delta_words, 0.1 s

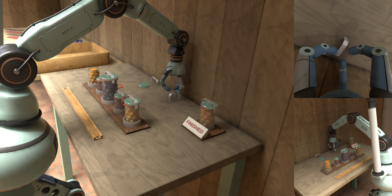R 138 451 1069, 0 100 0, -43 0 90, 30, tips 0 -24 132, 20 12 132, -20 11 132. Base. Camera 491, 1 42 91, 100 -2 0

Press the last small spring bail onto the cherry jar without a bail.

R right 1 down 6 tipaway 0 open 1t500500499i500500500m500500500
